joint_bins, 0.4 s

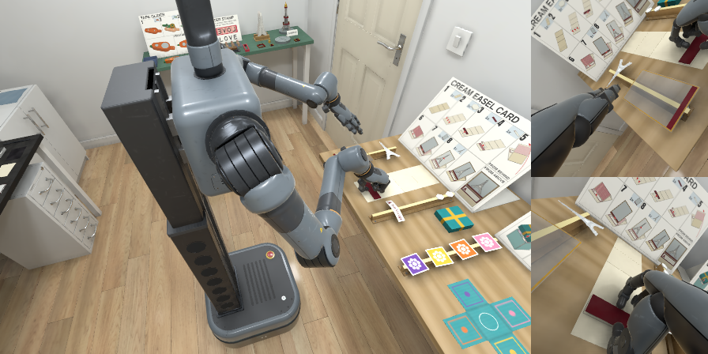R joints 21 19 -56 91 -8 -74 74, 536 -27 2, 1 0 -100, 99 -16 1, 11, tips 17 27 108, 25 64 109, 6 45 65, -13 42 58. L joints 20 64 -43 120 39 -67 38, 509 239 95, -17 14 -98, -94 27 20, 27, tips 58 -103 74, 33 -143 96, 6 -150 105, -22 -144 97. Torso joints 717. Base. Camera 38 -568 778, 13 68 -72, 96 -26 -8

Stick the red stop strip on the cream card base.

128 128 128 128 127 128 128 35 127 125 129 128 133 129 128 128 128 128 128 128 128 128 128 128 128 128 128 72 128 128 128 128 128 128 128 128 128 128 128 128 128 128 128 128
